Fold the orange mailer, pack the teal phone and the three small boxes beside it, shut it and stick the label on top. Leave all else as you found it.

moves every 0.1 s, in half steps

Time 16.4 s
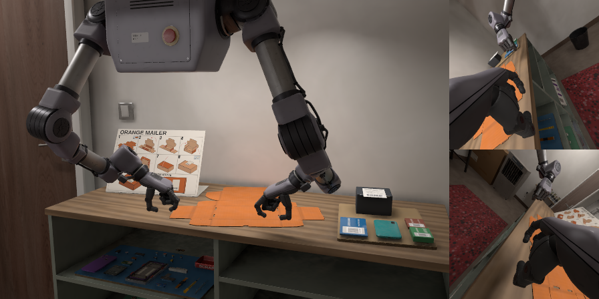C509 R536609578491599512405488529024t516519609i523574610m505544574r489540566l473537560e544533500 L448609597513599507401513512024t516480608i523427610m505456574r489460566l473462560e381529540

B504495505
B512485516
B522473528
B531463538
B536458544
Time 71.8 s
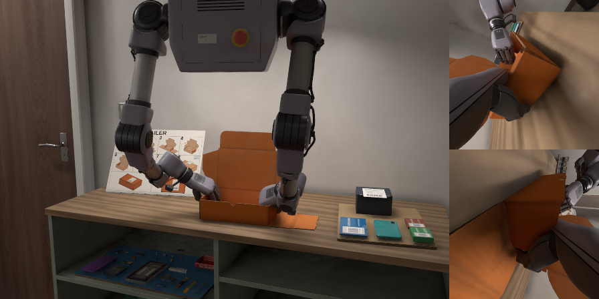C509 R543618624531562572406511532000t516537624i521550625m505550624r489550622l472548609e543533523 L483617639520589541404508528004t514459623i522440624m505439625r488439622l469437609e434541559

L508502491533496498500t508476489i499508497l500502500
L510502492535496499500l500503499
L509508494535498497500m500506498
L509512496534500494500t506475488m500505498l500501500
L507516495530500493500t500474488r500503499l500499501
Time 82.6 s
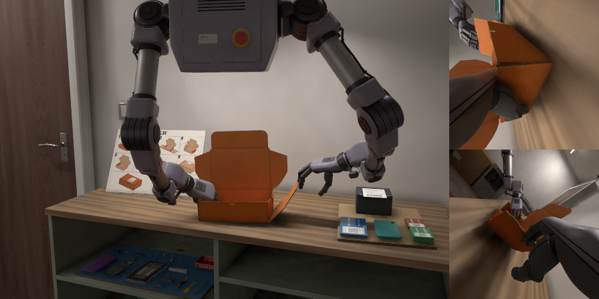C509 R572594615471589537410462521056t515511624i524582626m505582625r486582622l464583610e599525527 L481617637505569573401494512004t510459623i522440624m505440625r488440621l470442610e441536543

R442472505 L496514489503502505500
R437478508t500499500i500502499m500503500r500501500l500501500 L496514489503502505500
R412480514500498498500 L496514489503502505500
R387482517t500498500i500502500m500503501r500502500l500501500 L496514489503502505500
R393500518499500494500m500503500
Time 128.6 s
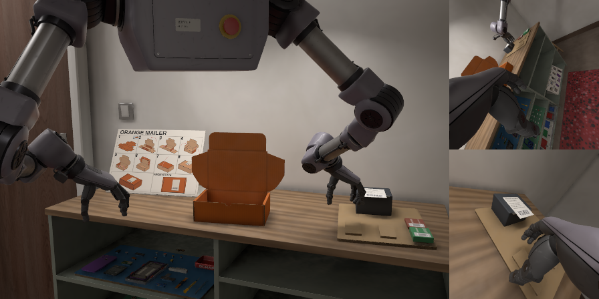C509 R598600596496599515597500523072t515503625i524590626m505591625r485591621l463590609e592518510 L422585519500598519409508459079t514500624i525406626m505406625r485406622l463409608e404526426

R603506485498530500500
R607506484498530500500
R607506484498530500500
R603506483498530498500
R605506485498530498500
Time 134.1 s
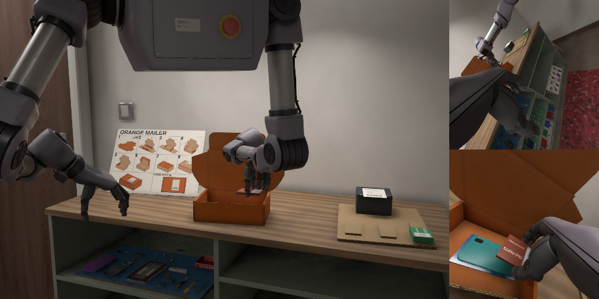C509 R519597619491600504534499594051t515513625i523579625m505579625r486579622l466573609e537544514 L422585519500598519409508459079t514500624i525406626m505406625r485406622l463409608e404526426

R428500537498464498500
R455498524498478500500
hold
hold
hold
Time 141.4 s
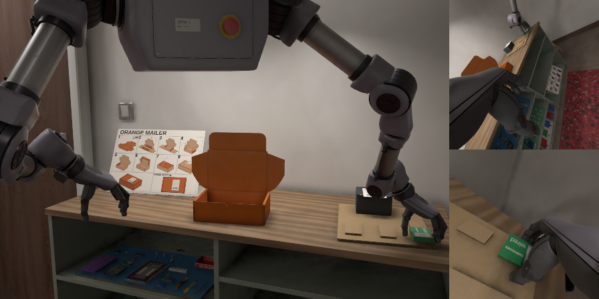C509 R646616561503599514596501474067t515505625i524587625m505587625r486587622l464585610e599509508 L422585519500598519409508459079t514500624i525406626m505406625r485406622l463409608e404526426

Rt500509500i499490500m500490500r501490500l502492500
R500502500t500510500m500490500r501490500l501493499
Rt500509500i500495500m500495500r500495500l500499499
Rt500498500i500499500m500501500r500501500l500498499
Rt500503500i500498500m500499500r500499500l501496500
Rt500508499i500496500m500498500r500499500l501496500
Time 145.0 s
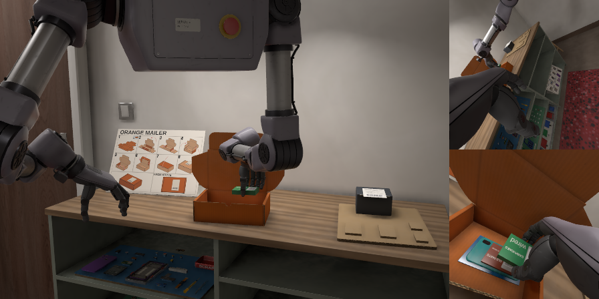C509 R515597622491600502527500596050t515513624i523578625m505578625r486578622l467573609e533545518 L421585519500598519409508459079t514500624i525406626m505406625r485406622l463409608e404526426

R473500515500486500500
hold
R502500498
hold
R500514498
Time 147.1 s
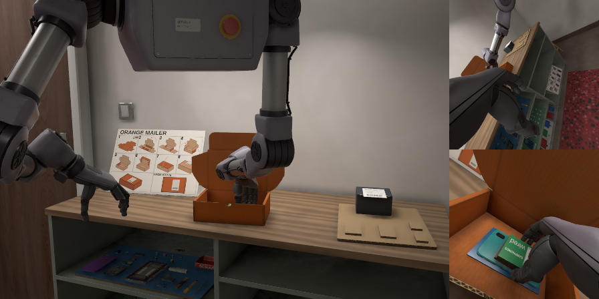C509 R511613623491600502521500598062t515507625i524584625m505584625r486584622l465579610e530545522 L422585519500598519409508459079t514500624i525406626m505406625r485406622l463409608e404526426

hold
Rm500501500
Rl500502499
hold
hold
hold
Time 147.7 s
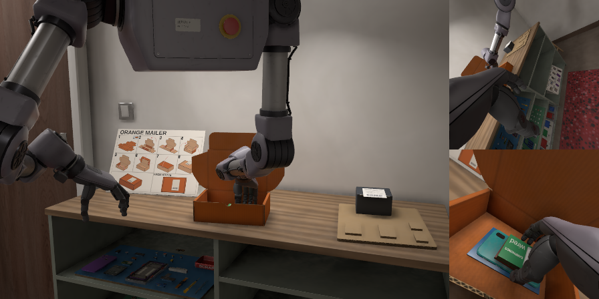C509 R511614623491600502521500598068t515505625i524587625m505588625r486588622l464585610e530545522 L422585519500598519409508459079t514500624i525406626m505406625r485406622l463409608e404526426

hold
R500472500
R502442498
R506424489502498500500
R511418474506496499500t500499500i500502500m500502500r500502500l499505498
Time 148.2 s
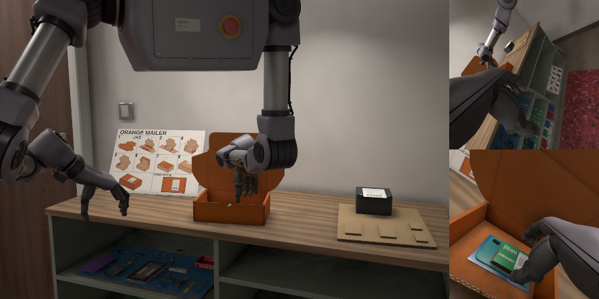C509 R512601622491600503520498598068t515505625i524587625m505588625r486588622l464584610e531545519 L422585519500598519409508459079t514500624i525406626m505406625r485406622l463409608e404526426

R522432451513492498500t500495500i501506500m500505500r499505500l499506498
R529448434517488497500t500492500i501509500m500509500r499509500l499506498
R533454423519486498500t500489500i501510500m500510500r499510500l498510496
R534458421519486498500t500489499i501507501m500511500r499509500l497514494
R535460421519486498500t500491498i501509499m500510500r499508500
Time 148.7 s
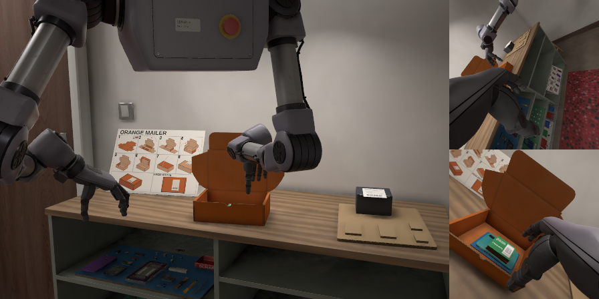C509 R520587604493598518509482598095t515491624i525601626m505602626r484601622l462595607e541541496 L421585519500598518409508459079t514500624i525406626m505406625r485406622l463409608e404526426

R533464425518486499500r499506500
R519478455512490500500l499506497
R507492483
R500500502500500500500
hold
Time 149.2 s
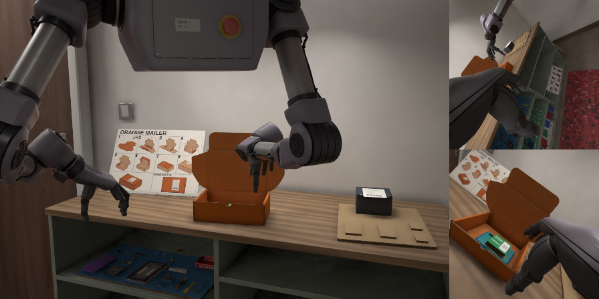C509 R524583596492597525504476597096t515488623i526606624m505607626r484606622l460602603e549535483 L422585519500598519409508459079t514500624i525406626m505406625r485406622l463409608e404526426

hold
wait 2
B502500496
B507500486
B514500472
B521500458
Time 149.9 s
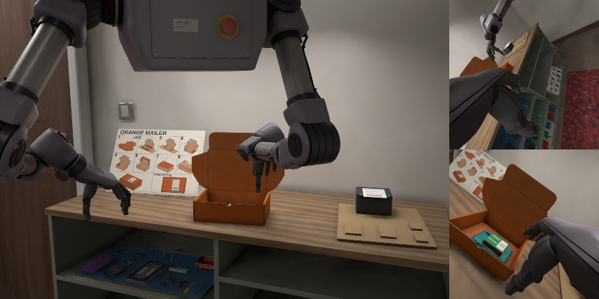C509 R527583597493597525508476597096t515488623i526606624m505607626r484606622l460602603e548535483 L422585523501598518407508463079t514500624i525406626m505406625r485406622l463409608e401526432

B526500446
B531500436
B534500430
R500500500 B535500426
B535499426
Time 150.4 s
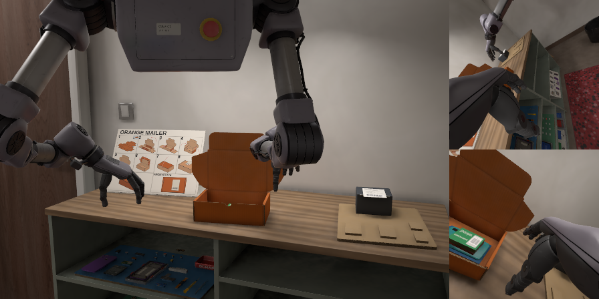C509 R545583599499597526530476592096t515488623i526606624m505607626r484606622l460602603e539535483 L426585552505598518401508486079t514500624i525406626m505406625r485406622l463409608e384526468

B534499428
B532499435
B527500444
B521500455
B514500470
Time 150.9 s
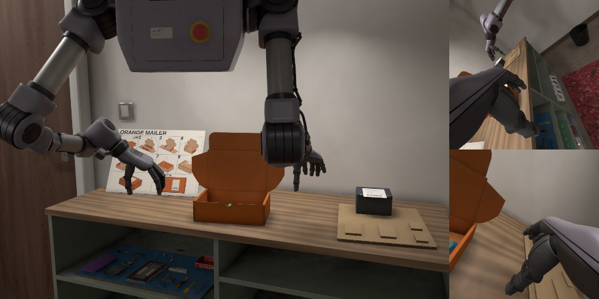C509 R564583597505597525550476583096t515488623i526606624m505607626r484606622l460602603e531535485 L437585578509598516401508508079t514500624i525406626m505406625r485406622l463409608e377526505

B508500484
hold
hold
hold
hold
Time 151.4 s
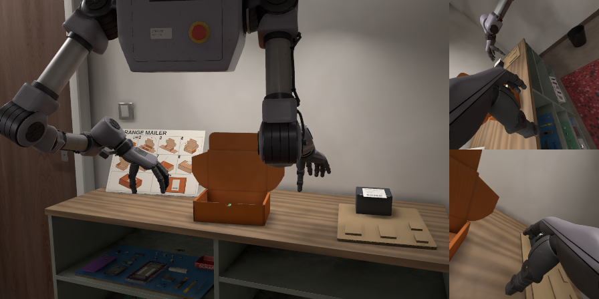C509 R566583596505597525552476582096t515488623i526606624m505607626r484606622l460602603e530535486 L439585581509598516401508511079t514500624i525406626m505406625r485406622l463409608e377526510

R500498502502500498500 L501500504i500499500r500499500l500501500
R497488506509498494500 L502502521496500499500t501497500i500503500m500504500r500503500l501504501
R491474513519494487500 L506502544494498499500t501495500i500504500m500505500l501504501
R475460526530484483500 L508502563493496497500m500505500r500504500l501503500
R456454536536474482500 L509504569491496496500t500495500i500504500m500505500r500504500l500500499
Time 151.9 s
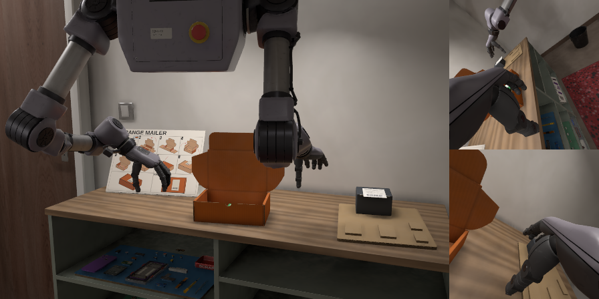C509 R564577600512592538545461580096t515488623i526606624m505607626r484606622l460602603e527533484 L440586589511599512401509509071t515496624i525409626m505410625r485409622l465418611e380531517

R438462545538464491500 L508504573489498496500t500495500i500504500m500505500r500504500l500498498
R429472552539458499500 L508504575488498498500t500495500i500504500m500505500r500504500
R430470558540456504500 L508504575490496498500t500496500i500504500m500505500r500504500
R437466565538458505500 L510506573491496496500t500496500i500504500m500505500r500504500l500502499
R444460571538456501500 L510506575491496496500t500496500i500504500m500505500r500505500l501505500
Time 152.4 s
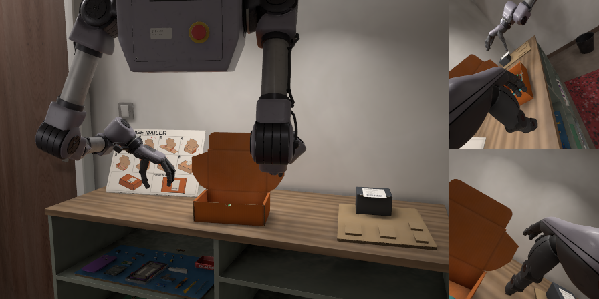C509 R546568615496573568516433572096t515488623i526606624m505607626r484606622l460602603e527536488 L442587608514599502401514506058t515490624i524415626m505418625r486415622l464417609e390539537

R445454573537456497500 L510504575490496498500t500496500i500504500m500505500r500505500l501506500
R444458569532456492500 L509504571490498498500t500496500i500505500m500505500r500505500l501506500
R441464562525454486500 L509504571491498496500t500496500i500505500m500505500r500505500l501506500
R450474549517460487500 L507504571491496496500t500496500i500505500m500505500r500505500l501506500
R463486532508470489500 L507504560492496498500t499496500i500505500m500505500r500506500l501506500
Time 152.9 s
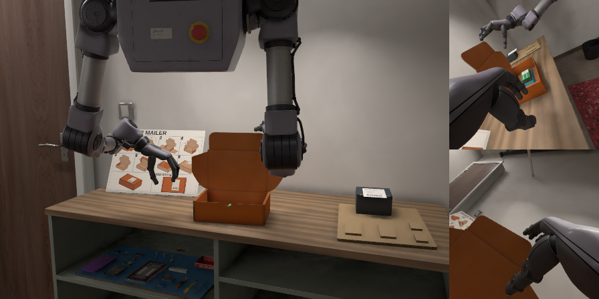C509 R530557632472555579485417553096t515488623i526606624m505607626r484606622l460602603e534542506 L445589627517598493402517501044t516484624i523422626m505426625r487423622l467427609e398540558

R479496514503482494500 L504502533t499496500i499506500m500505500r501506500l501505500
Lt500496500i499506500m500505500r501506499l501505500
L498502498500500500500t500495500i499506500m500505500r501506500l501505500
Lt500495500i499506500m500505500r500506500l501504500
Lt500495500i499506500m500505500r500505500l501504500
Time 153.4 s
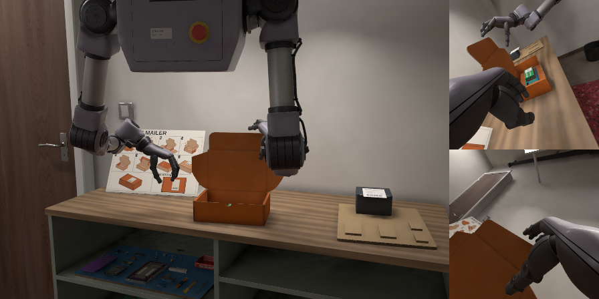C509 R527557634467555577479416551096t515488623i526606624m505607626r484606622l460602603e536543509 L445589631517598491402517500029t515477625i522432626m505434625r487433622l468435609e400539563

Lt500495500i499506500m500505500r501506500l501504500
Lt500495500i499506500m500505500r500505500l501504500
Lt500495500i499506500m500505500r500505500l501504500
Lt500495500i499507500m500505500r501506500l501504500
Lt500495500i499507500m500505500r501506500l501504500
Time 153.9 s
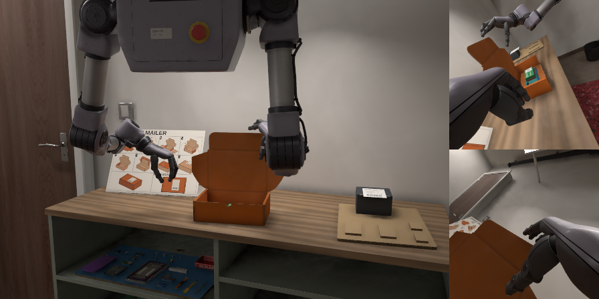C509 R527557634467555577479416551096t515488623i526606624m505607626r484606622l460602603e536543509 L445589631517598492402517500013t515470625i521441626m505442625r488441622l470441609e400539563

Lt500494500i499507500m500505500r501506500l501504500
Lt500494500i499506499m500505500r501506500l501504500
Lt500494500m500504500l501504500
R504506513 Lt500494500
R508516534496500497500 Lt500494500
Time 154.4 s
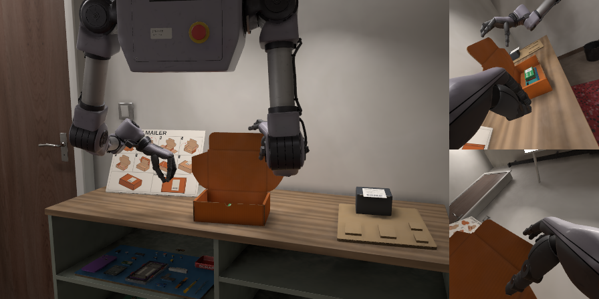C509 R528557635467555577479416551096t515488623i526606624m505607626r484606622l460602603e536543510 L445589631517598491402517500000t515461625i521449625m505449626r489449622l471447609e400539563

R507520528494500497500 Lt501495498i500503499m500502499
R499518494 Lt502486494i499508497m500504498
R491520460500500500500 Lt501494498i500504499m500502499
R488518447507500503500 Lt500497499i500503499
R484524444513500505500i500496501
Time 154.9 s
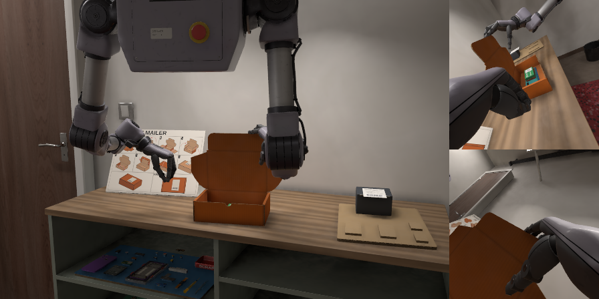C509 R527561632467555577479416550096t515488623i526610623m505607626r484606622l460602603e535543508 L445589632517598491402517500000t515459624i521449626m505450625r489449622l471448609e400539563

R484534446515502507500i499494502 Lt501496499
R485544450517500507500i499492503
R486556457519500508500i499489504
R490562468517500507500i498484506
R498564481511500504500
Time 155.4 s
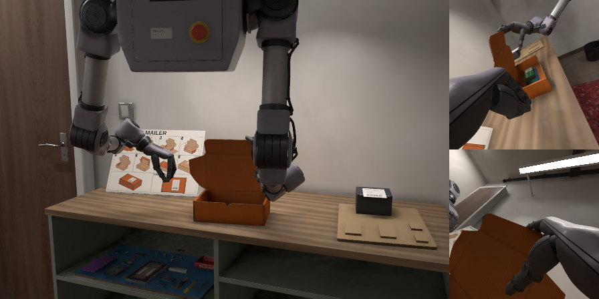C509 R523570620463537586486407534096t515488623i528621617m505609625r484606622l460602603e528542504 L445589631517598492402517500000t515459624i521449625m505450625r489449622l471448609e400539563

R504554491506502503500i498477509m500497500
R504524499i498477508 Lt500496499i500502499
R502508500498500500500i498483505
hold
Ri499491502
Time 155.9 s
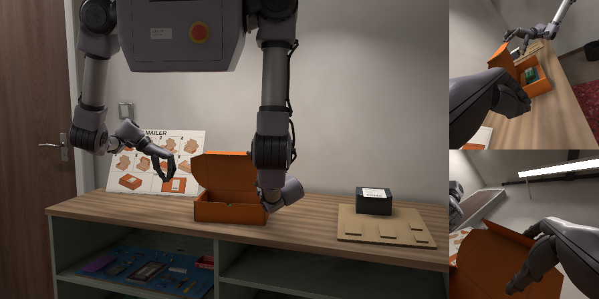C509 R524576619463534587487406531096t515488623i525599627m505606625r484606622l460602603e528543507 L445589631517598492402517500000t514459624i521449625m505450625r489449622l471448609e400539563

Ri499494501 Lt501496499i500503499
Ri500496500
Ri500497500
R502502500i500499500
Ri500496501
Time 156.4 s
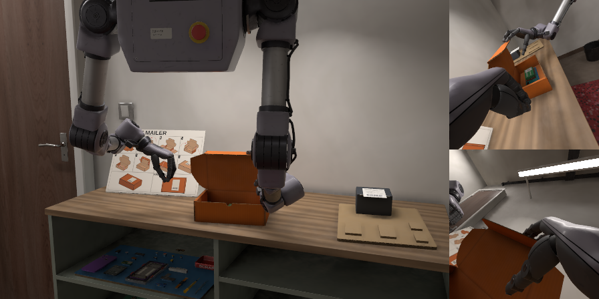C509 R524576619463534587487406531096t515488623i525601625m505606625r484606622l460602603e528543507 L445589631517598492402517500000t515459625i521448625m505450625r489449622l471448609e400539563

hold
hold
Ri499493502
hold
hold
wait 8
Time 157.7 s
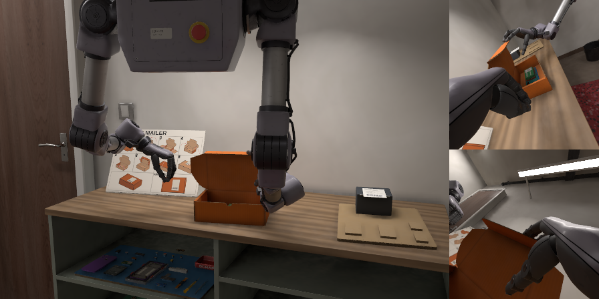C509 R524576619463534587487406531096t515488623i525601626m505606625r484606622l460602603e528543507 L445589631517598492402517500000t515459625i521448625m505450625r489449622l471448609e400539563

hold
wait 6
R505514505
R508524512498498500500
R509528516496498499500
R509528516493498497500
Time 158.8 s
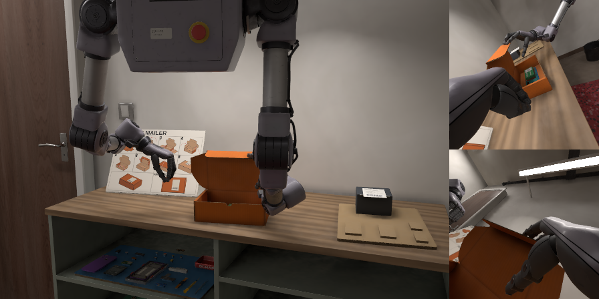C509 R525580621462534586486406532096t515488623i525601626m505606625r484606622l460602603e530543511 L445589632517598492402517500000t515459625i521448625m505450625r489449622l471448609e400539563

R507528516491500496500
R507524518489500496500
R504518513m500499501
R502506498i500497500m500499501r501494502
R502480468491502496500i500499500r501492502
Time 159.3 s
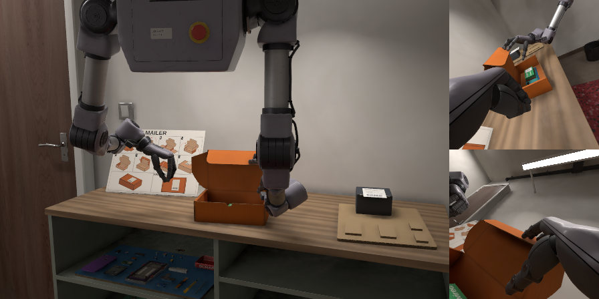C509 R526584624463540584483408536096t515488623i525596627m505607625r483612620l460602603e531544514 L445589632517598492402517500000t515459625i521448625m505450625r489449622l471448609e400539563

R507456440483500493500r501491502
R522446427477492492500i500498501r501493501
R537448436476484489500r500499500
R539470459476480487500i501505499r500502500
R531496477478476486500i501509497
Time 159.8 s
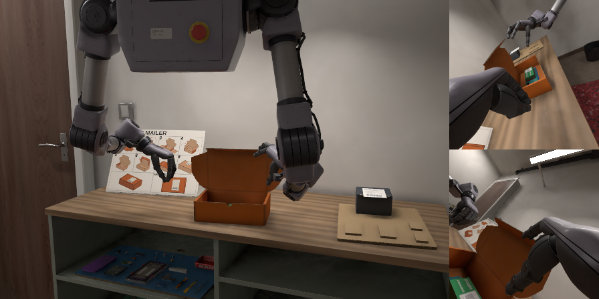C509 R531574609461557573473418550096t515488623i525595627m505606626r484603622l460602603e544537493 L445589631517598491402517500000t515459625i521448625m505450625r489449622l471448609e400539563

R523510488480474488500i501509497r500502500
R522512490480474488500t500507502i500502500m500498500r500498500l500499501
R526512491478474486500t500511502i500498500m500495500r500494500l501496502
R528514493479474484500t500513501i499494500m500492500r501491500l501494503
R531514498479474484500t500512500i499491500m500490500r501490500l502493503
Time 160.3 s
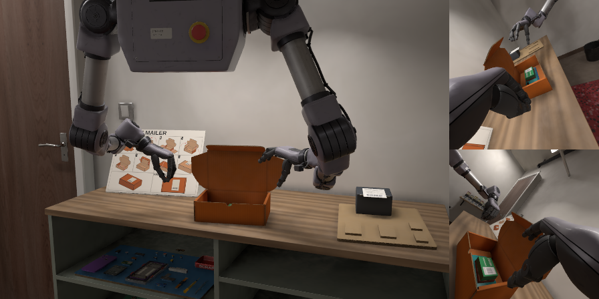C509 R539578605455576547448435556086t515498625i525598626m505601626r484600622l461598605e563534497 L445589631517598492402517500000t515459625i521448625m505450625r489449622l471448609e400539563

R533514498479476484500t500510500i499490500m500489500r501490500l501494503
R536516501481476482500t500510500i499490500m500489500r501490500l501495502
R542518506481476480500t500510500i499490500m500490500r501490500l501493502
R545518511482478478500t500511500i499491500m500490500r501490500l502492502
R548518513482478478500t500511500i499490500m500489500r501489500l502491501
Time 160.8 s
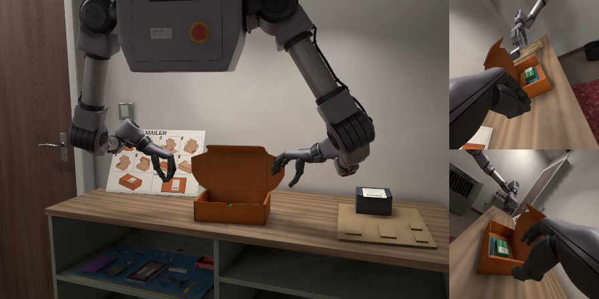C509 R549583605462590523427456552054t515515625i524582626m505584626r486583622l463587609e576531509 L445589631517598492402517500000t515459625i521448625m505450625r489449622l471448609e400539563

R548520513482478478500t500509500i499490500m500489500r501489500l502490500
R548520513482478478500t500509500i499489500m500489500r501489500l502490500
R546518513482478478500t500509500i499489500m500489500r501490500l502491500
R544518513482478478500t500509500m500489500r501490500l502490500
R527510507489486486500t500504499i499493499m500494499r501494500l502490500
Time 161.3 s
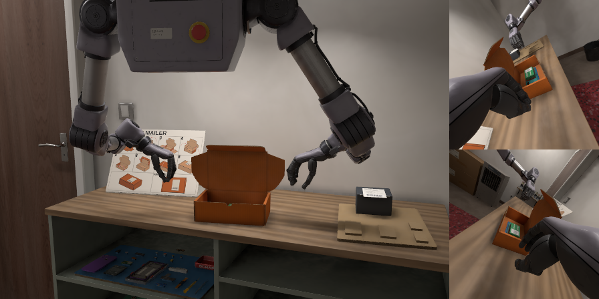C509 R562588607478598501411480541022t515529625i522566626m505566626r488566622l467571609e581530525 L445589631517598492402517500000t515459625i521448625m505450625r489449622l471448609e400539563

R510504502i500497499r500496500l501495500
Rt500504499i500495499m500499500r500498500l501496500
Rt500499500i500499500r500498500
Rt500502500i500496500m500496500r500495500l501495500
Rt500502501i500496501m500495500r501494500l501495500
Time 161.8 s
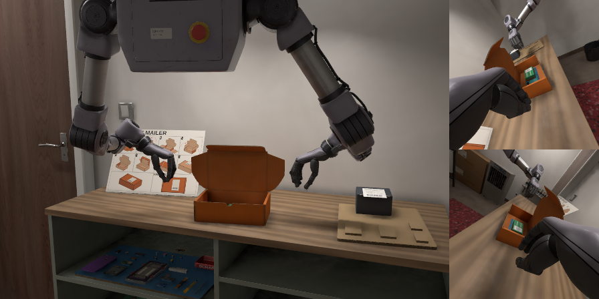C509 R564589607481598499410483539015t515532624i522561625m505563625r488562622l468564609e581530527 L445589631517598492402517500000t515459625i521448625m505450625r489449622l471448609e400539563

Ri500496500m500495500r501494500l501495500
Rt500504500i499494500m500495500r501494499l501494500
Rt500505500i499494500m500495500r500494499l501494500
Rt500505500i499494500m500495500l501494500
Rt500505500m500495500r500498500
